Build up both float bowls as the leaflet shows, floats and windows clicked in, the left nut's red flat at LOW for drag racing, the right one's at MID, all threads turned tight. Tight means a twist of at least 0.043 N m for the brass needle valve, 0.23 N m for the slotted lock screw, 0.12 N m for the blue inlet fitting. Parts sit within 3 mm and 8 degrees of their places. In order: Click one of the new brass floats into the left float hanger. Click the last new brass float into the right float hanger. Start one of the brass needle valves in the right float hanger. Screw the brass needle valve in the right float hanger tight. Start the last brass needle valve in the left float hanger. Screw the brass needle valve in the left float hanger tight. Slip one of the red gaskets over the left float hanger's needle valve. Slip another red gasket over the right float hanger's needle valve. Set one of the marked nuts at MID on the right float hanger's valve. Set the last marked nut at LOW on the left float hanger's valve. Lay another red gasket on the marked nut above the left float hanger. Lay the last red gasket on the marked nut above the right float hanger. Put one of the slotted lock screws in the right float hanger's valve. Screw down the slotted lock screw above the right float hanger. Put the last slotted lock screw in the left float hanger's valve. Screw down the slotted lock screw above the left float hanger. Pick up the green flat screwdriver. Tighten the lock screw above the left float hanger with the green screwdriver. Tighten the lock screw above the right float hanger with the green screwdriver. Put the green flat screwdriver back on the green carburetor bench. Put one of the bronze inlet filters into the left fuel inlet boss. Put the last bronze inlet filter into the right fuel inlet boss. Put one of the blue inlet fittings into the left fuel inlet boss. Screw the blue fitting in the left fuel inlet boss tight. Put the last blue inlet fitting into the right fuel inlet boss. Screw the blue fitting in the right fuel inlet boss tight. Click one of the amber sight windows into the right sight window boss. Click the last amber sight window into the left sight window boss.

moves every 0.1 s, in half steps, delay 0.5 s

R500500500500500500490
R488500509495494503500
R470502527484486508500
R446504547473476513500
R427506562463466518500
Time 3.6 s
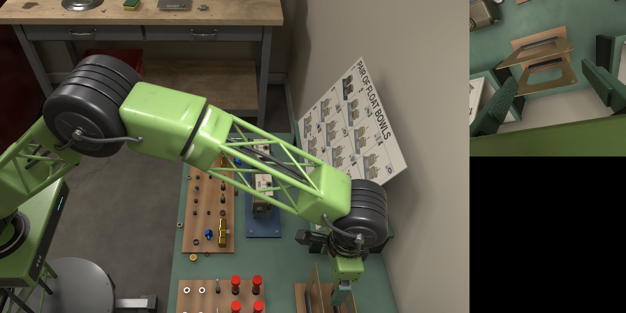C548 R554697336500600500500500600104e447597362

R417506571458458519500
R416506576456454522500
R418508573458450521500
R420510573459448523500
R418514573460446523500
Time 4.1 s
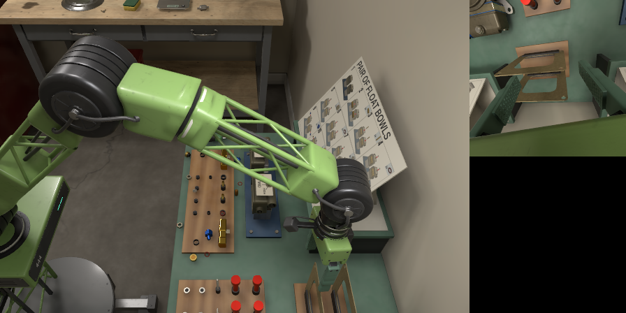C548 R545698344494599485485514598094e445593369

R422522574460444523500
R424524572462442522500
R426524573467440523500
R432522565470444520500
R441522559475452517500
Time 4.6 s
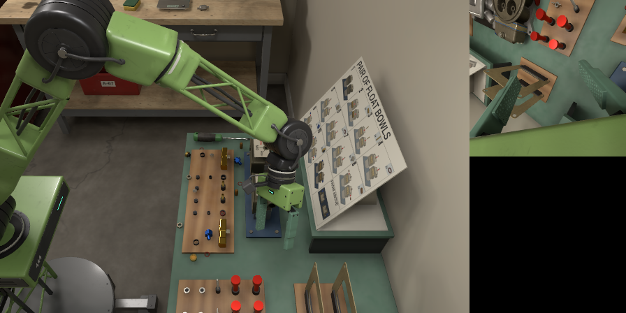C548 R523700364493582444439541568094e434582393

R456520547481462515500
R467512533488472511500
R482508517493484506500
R491502506
hold
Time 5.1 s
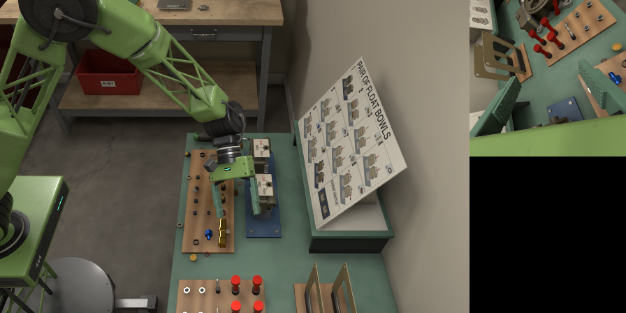C548 R503707383518561422409540510094e424577413

hold
hold
R501500496
R500500492 B500500502
R501500487500502500500 B500500505
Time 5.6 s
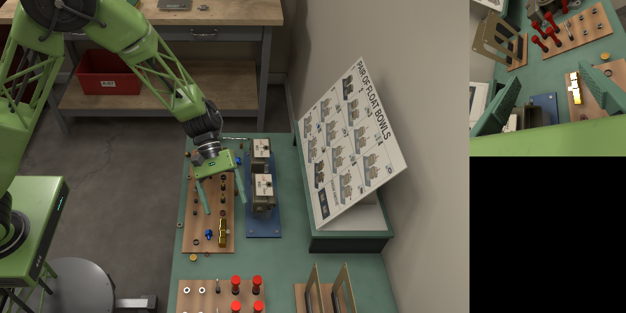C548 R497709389528555422406533490094e421576420

R499500482 B500500508
R500500475500504500500 B500500510
R499500469500506500500 B500500511
R500500465500506500500 B500500513
R499500461500506500500 B500500516
R498500455500506500500 B500500518
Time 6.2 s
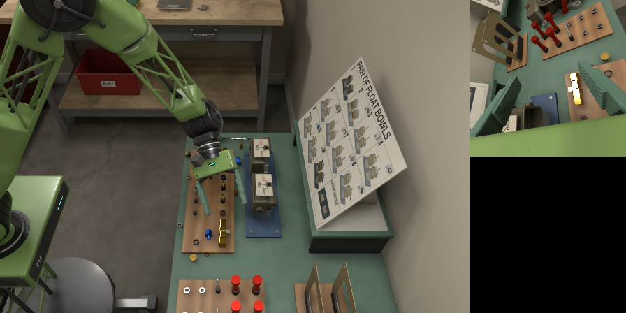C548 R497709389528555422406533490094e421576420

R499500453500508500500 B500500519
R499498449500508500500 B500500520
R499500447500508500500 B500500521
R499500443500510500500 B500500521
R498500444500510500500 B500500522
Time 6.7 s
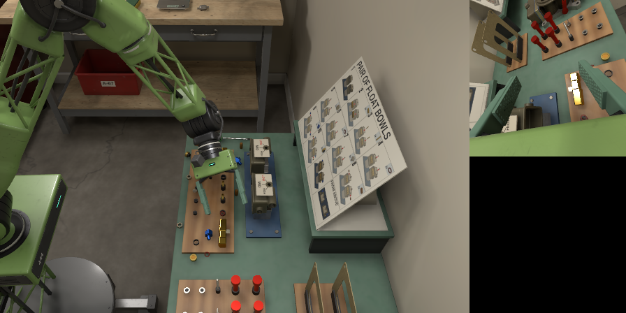C548 R497709389528556422406533490094e421576420

R497500442500508500500 B500500523
R498500442500508500500 B500500523
R499500442500510500500 B500500523
R500500444500510500500 B500500523
R499500446500508500500 B500500522
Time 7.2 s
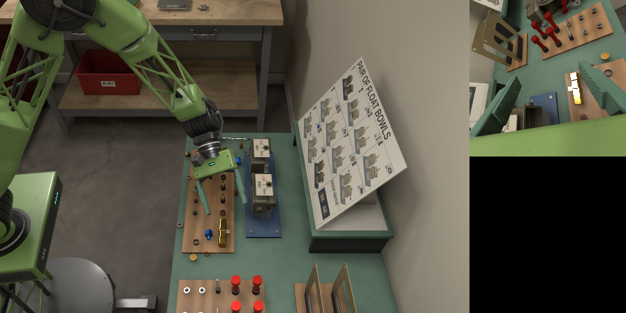C548 R497709389528556422406533490094e421575421

R498500448500508500500 B500500520
R497500450500508500500 B500500519
R500500454498506500500 B500500519
R501500458498506500500 B500500517
R499500462500506500500 B500500515
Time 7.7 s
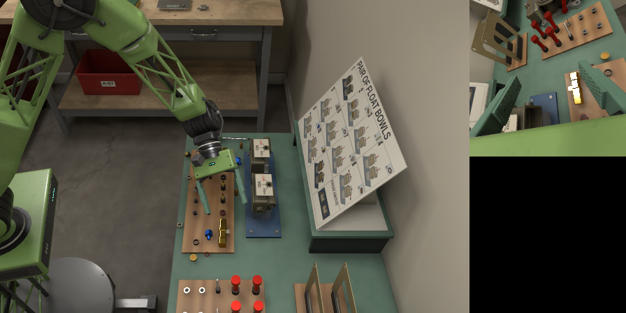C548 R497709389528556422406533490094e421575421

R499500466500506500500 B500500513
R499500472500504500500 B500500511
R499500478500504500500 B500500509
R499498484 B500500507
R501500490 B500500505
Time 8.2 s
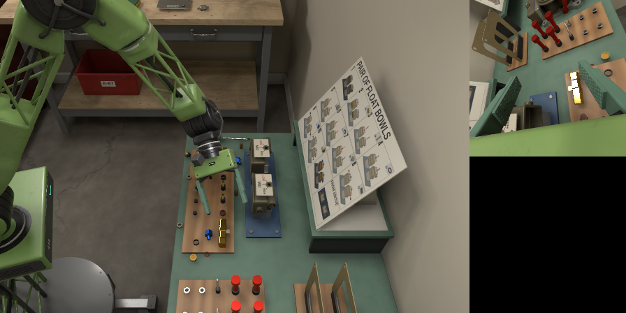C548 R497709389528555422406533490094e421576422

hold
R500500498
hold
hold
hold
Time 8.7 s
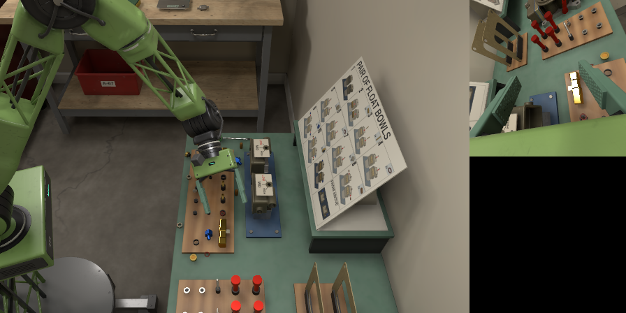C548 R497709389528556422406533490094e420575422

R496506522496486504500
R490514547489468507500
R482520573485452511500
R480526589483442513500
R477528600483438515500
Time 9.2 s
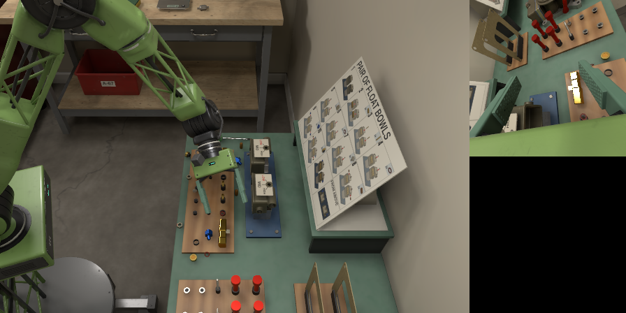C548 R497709389528556422406533489094e420575422

R477532606485436515500
R475532606487436513500
R475534608489436513500
R474534610491436511500
R472532610493438511500
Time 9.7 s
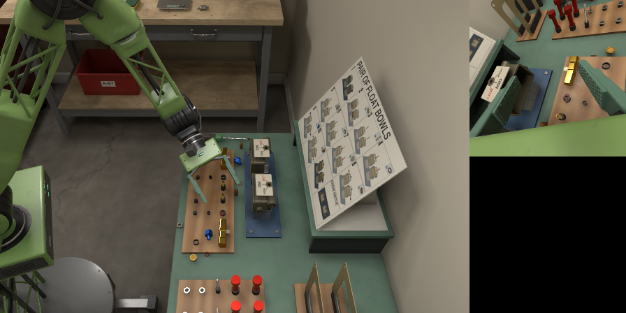C548 R493714407553550432416521450094e418576431

R473532608495440512500
R475532602497444510500
R491536584497456508500
R507536561499468506500
R521528532502482504500
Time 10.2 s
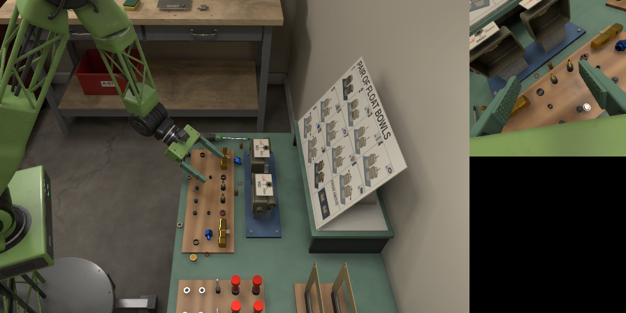C548 R486722435578551463454505411094e414577445

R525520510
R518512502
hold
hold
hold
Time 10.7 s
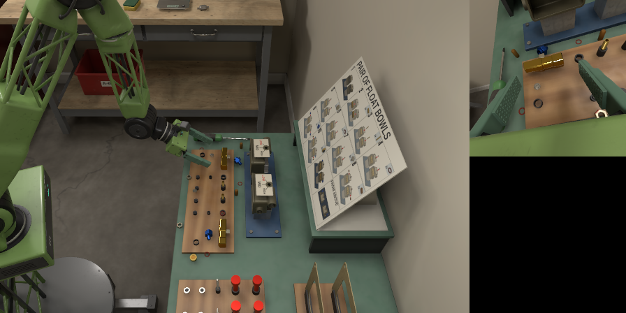C548 R483732460582557499500499400094e416581452

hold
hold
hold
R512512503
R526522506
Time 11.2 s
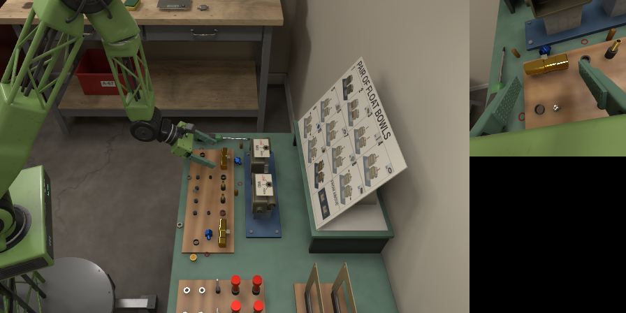C548 R486734461582558501501500400094e419584452

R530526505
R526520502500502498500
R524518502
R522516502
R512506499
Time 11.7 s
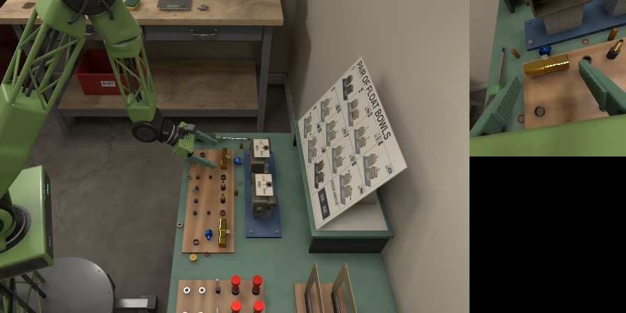C548 R487736461582558501501500400094e421584452

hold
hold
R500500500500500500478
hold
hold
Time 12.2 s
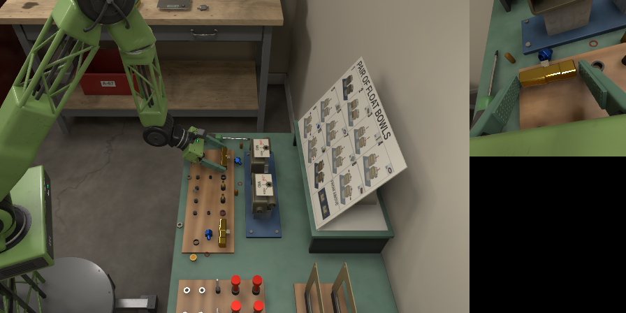C548 R494741462582557500500500400094e428591454

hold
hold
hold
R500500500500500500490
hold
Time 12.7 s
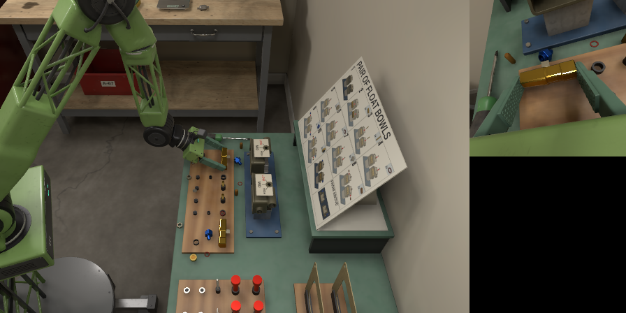C548 R494741462582557500500500400080e428591454

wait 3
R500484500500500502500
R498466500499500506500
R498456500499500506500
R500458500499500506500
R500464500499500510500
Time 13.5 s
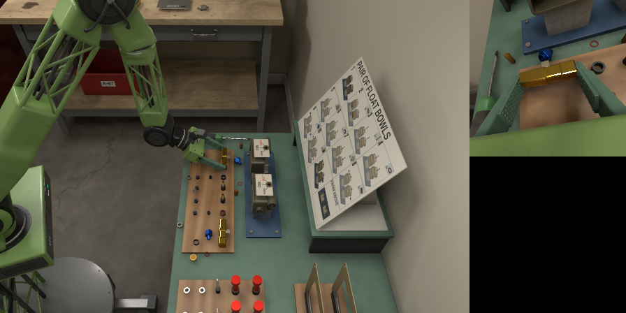C548 R494741462582557500500500400080e428591454

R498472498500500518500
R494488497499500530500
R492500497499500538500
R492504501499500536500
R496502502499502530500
